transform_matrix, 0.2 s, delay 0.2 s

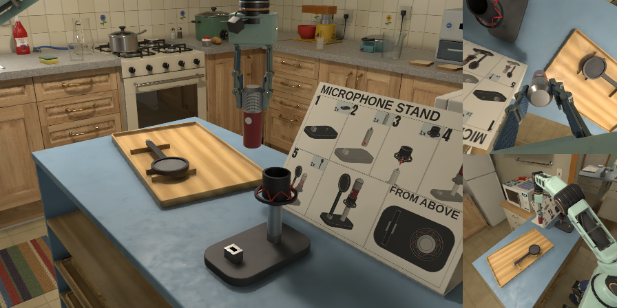R 634 -240 239, 1 0 -100, -61 79 0, 45. Base. Camera 8 -957 490, 57 73 -37, 79 -62 0
matrix: -0.791 -0.612 0.005 0.634 -0.612 0.791 0.004 -0.240 -0.007 0.000 -1.000 0.239; gripper: 0.045
base: 0.000 0.000 0.000

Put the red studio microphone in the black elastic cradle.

matrix: -0.918 -0.395 0.001 0.575 -0.395 0.918 -0.001 -0.342 -0.001 -0.002 -1.000 0.275; gripper: 0.035
